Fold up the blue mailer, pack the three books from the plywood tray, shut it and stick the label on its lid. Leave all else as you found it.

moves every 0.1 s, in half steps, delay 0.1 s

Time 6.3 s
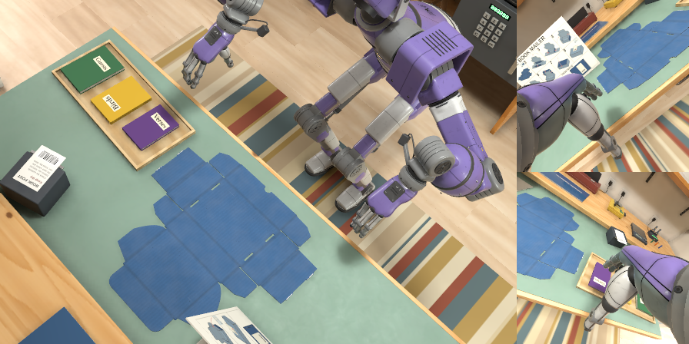C560 R491810497500600500419500442096t515488623i521606624m504606625r487607622e495789581 L592827409500600500581500558096t515512623i521394624m504394625r487393622e665829436

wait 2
R500502500
Re502496502 L500502500e502498506
Re502492504 Le502496508
Re504488506 Le502494510
Re504488506 Le502494512
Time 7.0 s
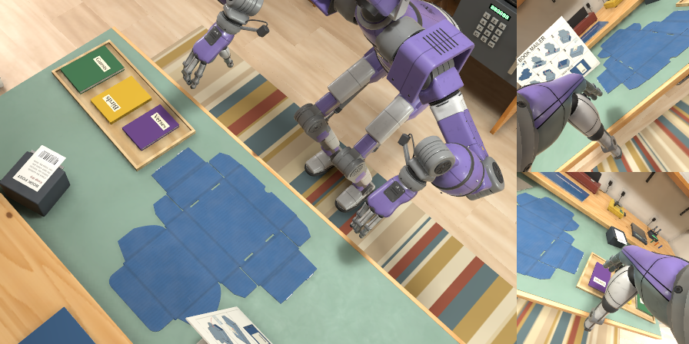C560 R491810497500600500419500442096t515488623i521606624m504606625r487607622e496788582 L592827409500600500581500558096t515512623i521394624m504394625r487393622e665829437

Re504486506 Le504492514
R500504500e504486506 L500502500e504492516
Re506482508 Le504490518
Re506480508 Le504486518
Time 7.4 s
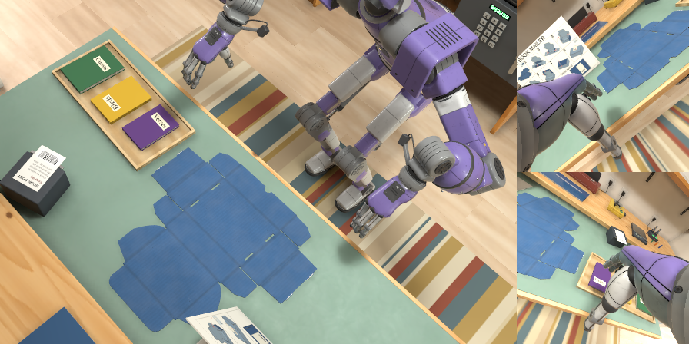C560 R491810497500600500419500442096t515488623i521606624m504606625r487607622e496785583 L592828409500600500581500558096t515512623i521394624m504394625r487393622e666827440

Re506480508 Le506486520
Re506480508 Le506484520
Re506478508 L500502500e506484522
Re506478508 Le504484522
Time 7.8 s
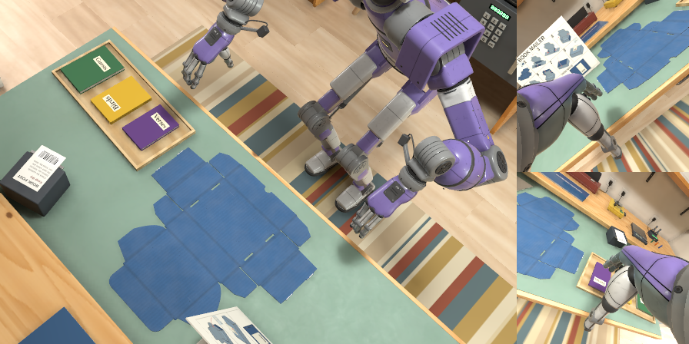C560 R491811497500600500419500441096t515488623i521606624m504606625r487607622e498781585 L592828409500600500581500558096t515512623i521394624m504394625r487393622e667824444

Re506478506 Le504482522
Re506478506 Le506480522
Re506476506 Le504480522
Re506476506 Le504478522
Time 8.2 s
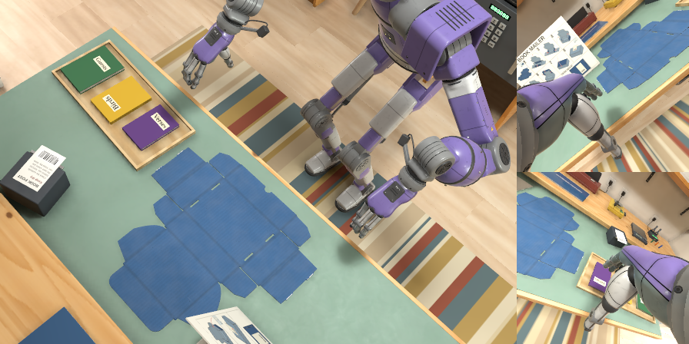C560 R491811497500600500419500442096t515488623i521606624m504606625r487607622e499776586 L592828409500600500581500558096t515512623i521394624m504394625r487393622e668820449

Re506476506 Le504478522
Re506476504 Le504478520
Re506476504 Le504478520
Re506478504 Le502478518
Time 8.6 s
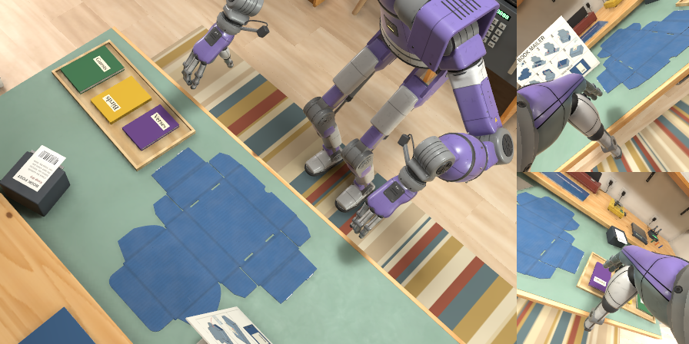C560 R491811497500600500419500441096t515488623i521606624m504606625r487607622e500770587 L592828409500600500581500558096t515512623i521394624m504394625r487393622e669816453

Re506476504 Le502476520
Re508474502 Le502474520
R500498500e508472502 L500500500e502474520
Re508474502 Le500474520
